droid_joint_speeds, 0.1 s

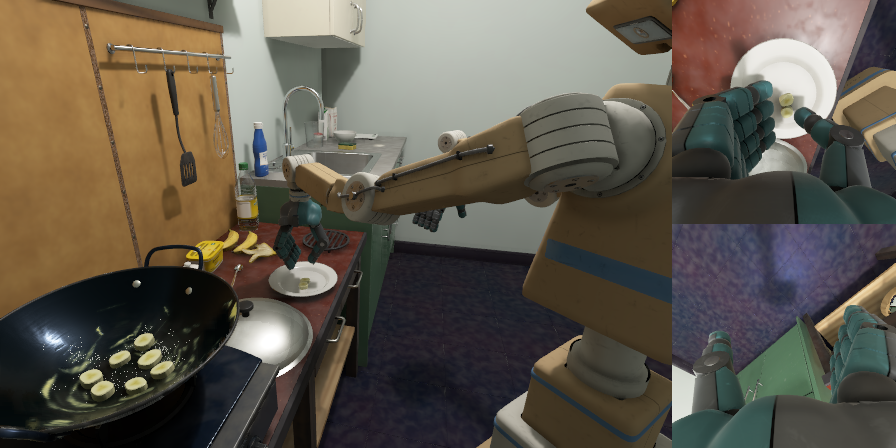R joints 52 14 60 16 -109 -82, 661 -243 846, 0 0 -100, 0 100 0, 156, tips 0 -96 181, 43 93 184, 14 93 184, -14 93 184, -43 93 184. L joints 60 19 37 -161 95 -128, 701 303 816, 0 -1 -100, -62 -79 0, 29, tips 0 29 180, 43 -26 184, 14 -26 184, -14 -26 184, -43 -26 184. Torso joints 484. Camera -201 728 1317, 79 -48 -37, -52 -86 0

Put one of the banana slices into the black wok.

[0.00, 0.00, 0.00, 0.00, 0.00, 0.00, 0.00, 0.000, 0.000, 0.000, 0.000, 0.000, 0.000, 0.000, 0.000, 0.000, 0.000, 0.000, 0.000, 0.000, 0.000, 0.000, -0.07, -0.05, -0.06, -0.05, -0.15, -0.69, 0.81, 0.000, 0.000, 0.000, 0.000, 0.000, 0.000, 0.000, 0.000, 0.000, 0.000, 0.000, 0.000, 0.000, 0.000, 0.000, 0.000]
